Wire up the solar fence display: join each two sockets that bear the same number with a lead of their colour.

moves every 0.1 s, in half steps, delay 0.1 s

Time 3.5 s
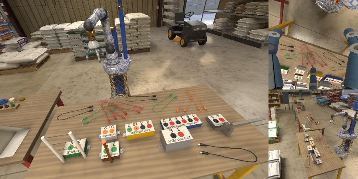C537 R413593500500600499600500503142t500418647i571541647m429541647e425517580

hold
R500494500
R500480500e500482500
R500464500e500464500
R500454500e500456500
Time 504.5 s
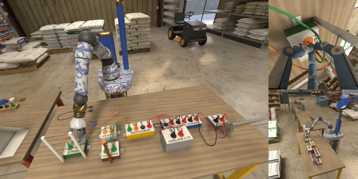C537 R409654343482583448456446428006t500492644i512504645m487504646e434536421

hold
Rt500503499
hold
hold
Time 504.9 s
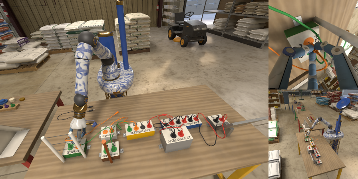C537 R409655343482583448456446428006t500493644i512504645m488504646e434536421

R500504500
R500506500
R500506500i489496495
Rt500502499m512495494
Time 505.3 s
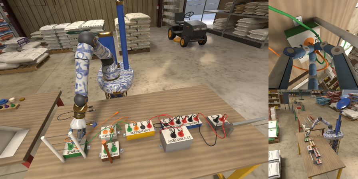C537 R409655343482583448456446428005t500494644i512504645m488505646e434537421

hold
Ri489497495
R500504500502504500500
R502508500502528500500
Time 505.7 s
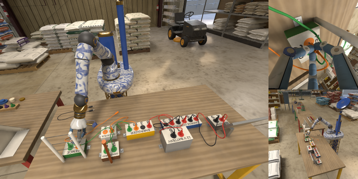C537 R409655343482583448456446429005t500494644i512503645m488505646e434537421

R504510499502556500500
R507506495502570502500t500502499
R505500495500566502500
R503496495498542502500m510497495
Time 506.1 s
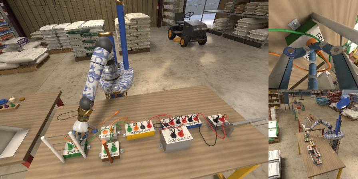C537 R410657343464584460432447450003t500494643i512502645m490503645e456544417

hold
hold
R500500500500500500500
R500500500
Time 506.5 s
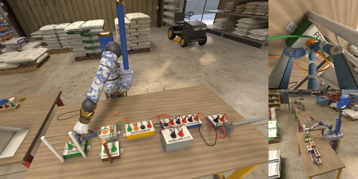C537 R410656343459584464426446459003t500494643i511501645m490503645e468551417

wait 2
Rt500501499i491499496m508498496
Rt500494501i497502499m502502499
Rt500488503i505506501m495506501
Rt500486503i507508502m492508502
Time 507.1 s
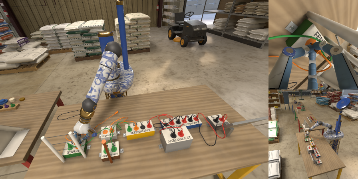C537 R410656343459584464426447459005t500491644i512501645m490503645e468551417

Ri508509502m491508502
Ri506508501m495504501
Rt500499500i502504500m498501500
Ri499501500
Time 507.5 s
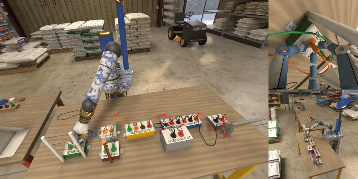C537 R410656343459584464426446459027t500479647i519511647m482511647e468551417

hold
Ri499499500
R500498500506492499500
R498496500514480500500
R496492499522468498500
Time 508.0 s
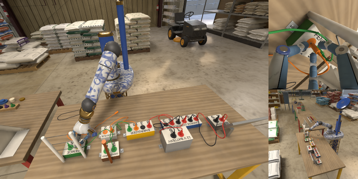C537 R410656343461585465428448454026t500479646i518511647m482511647e467550417

R495490497528460497500
R495490497530456497500
R497490496528454495500
R497488494525454494500
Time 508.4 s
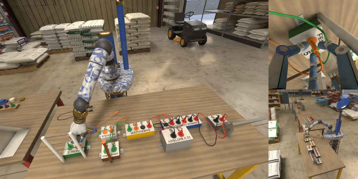C537 R409655342471592473445461426026t500479646i518511646m482511647e456546416

R495490497525452492500
R495490497523452490500
R495490497521452490500
R495492497520452488500
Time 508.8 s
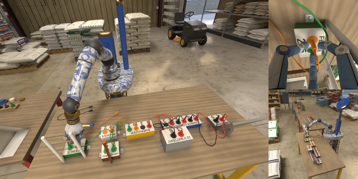C537 R409653342484597482474478406026t500479646i518510646m482510646e443544415

R495492497518450487500
R495492497516454487500
R495492497512458488500
R499496496509470490500m501502500
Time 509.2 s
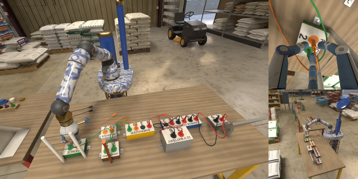C537 R409652342497600492507492401026t500479646i518510646m482509646e432547414

R500498498503486495500m500503501
Rm500503501
Rm500503501
hold
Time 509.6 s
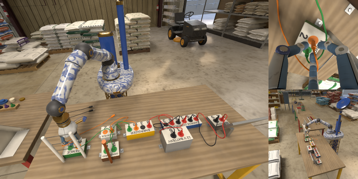C537 R408651342501600494517494402026t500479646i518510646m482510647e428549413

hold
Rm501501500
R502500498t500505500i496498500m505497500
hold
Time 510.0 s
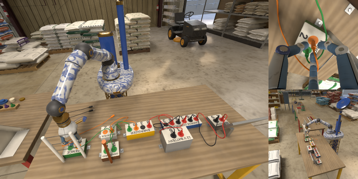C537 R408651342501600494517494402025t500479646i518510646m483510647e428549413

R502500498t500505500i496498500m505497500
Rt500505500i496497500m505497500
R500502500t500505500i496497500m505497500
R500504500t500505500i496497500m505497500
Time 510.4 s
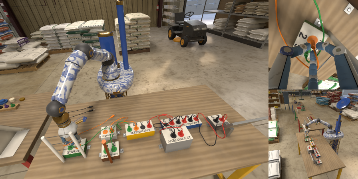C537 R409651341501600494517494402012t500486647i513507647m489506647e428549413

R500508500t500505500i495498500m506497499
R500512500t500505500i495498500m506497499
R500516502t500505500i500500499m501500499
R500520502t500504498i493497497m506497497
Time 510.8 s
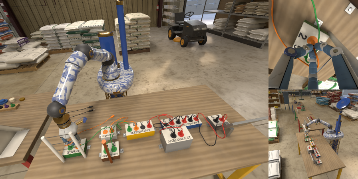C537 R409653341501600494517494402003t500492647i511506648m493503647e428550413

R502526500t500506497i490494495m510495495
R502530500
R502534502
R504534501
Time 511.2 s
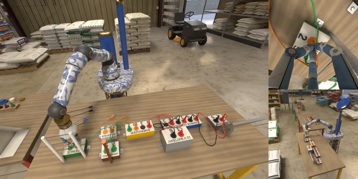C537 R408654341500600494517494402002t500492647i510505647m493503646e428551412

hold
R504530501
R504512501
R504496501
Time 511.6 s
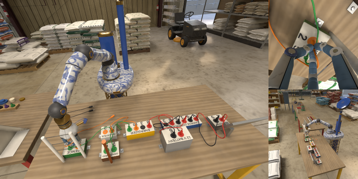C537 R408654341500600493517493402002t500492647i510505647m493503647e428551412

R504492501
Rt500507496i489495494m511495494
R502496500t500508495i488494493m513495493
Rt500509495i487493492m514494492
R500500500t500510495i486493492m515493491
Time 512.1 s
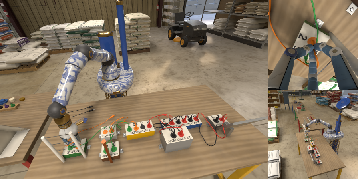C537 R408654341501600494517494402001t500492646i510505647m493502647e428551413

Ri485492491m516493490
Rt500511494i484492490m517492489
Rt500512493i483491489m518491488
R502498502i482491489m519491488
Rt500508495i487493491m514494491
R502496500t500496498i498500496m501501496
Rt500487500i508505499m490507499
Rt500486501i510507500m488509500
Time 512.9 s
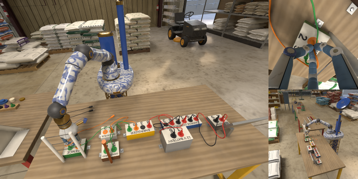C537 R409654341501600494517494402004t500491645i510505646m492503646e428550413

Rm488509501
Ri505503501m490507501
Rm493506500
Rm495505501
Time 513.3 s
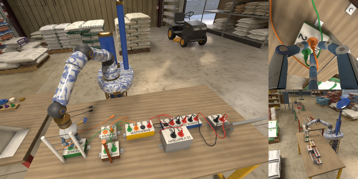C537 R409653341501600494517494402029t500478647i519511647m480511646e428550413

hold
R500498500m498502501
R500492500
R500482498m499501501
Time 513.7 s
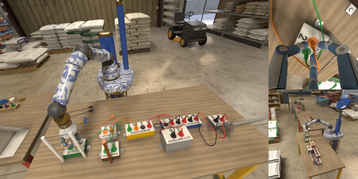C537 R409653341501600494517494402030t500478647i519511647m478513646e428550413

R500466500m500501501
R500450502502500500500m500500501
R503448518504504497500m501500501
R506454535507508493500m501499500
